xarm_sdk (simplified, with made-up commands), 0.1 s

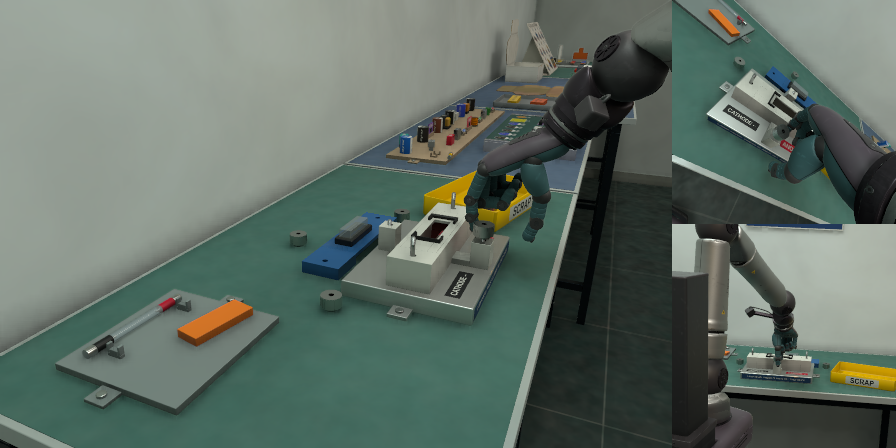R 498 -55 78, 0 0 -100, 98 19 0, 34, tips 15 13 124, 13 82 125, 6 43 74, -10 40 66, -21 39 60. Camera 268 613 346, 56 -75 -36, -80 -60 0
arm.set_servo_cartesian([498.2, -55.4, 78.3, 180.0, 0.0, 100.7])
arm.set_gripper_position(302)
arm.move_thumb(15.0, 13.4, 124.2)
arm.move_index(12.9, 81.7, 125.2)
arm.move_middle(6.2, 43.3, 74.2)
arm.move_ring(-10.0, 40.2, 66.1)
arm.move_little(-21.1, 38.7, 59.6)

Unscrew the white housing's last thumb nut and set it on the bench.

arm.set_servo_cartesian([495.1, -36.0, 79.1, 180.0, 0.0, 100.9])
arm.set_gripper_position(296)
arm.move_thumb(14.7, 12.9, 124.0)
arm.move_index(15.0, 80.7, 125.3)
arm.move_middle(6.2, 43.3, 74.3)
arm.move_ring(-10.0, 40.4, 66.2)
arm.move_little(-21.6, 38.7, 59.6)
